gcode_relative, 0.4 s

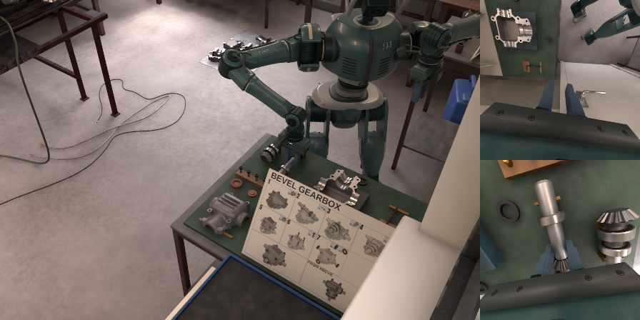R 368 -284 908, 1 -2 -100, -59 -81 0, 24. L 448 81 1260, 0 -1 -100, -70 71 -1, 22. Base. Camera 1663 -472 2157, -72 0 -69, 1 100 -1

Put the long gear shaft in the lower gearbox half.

T1 G91 G1 X0.5 Y-0.2 Z69.0 A-0.5 B0.2 C8.7 S0.3
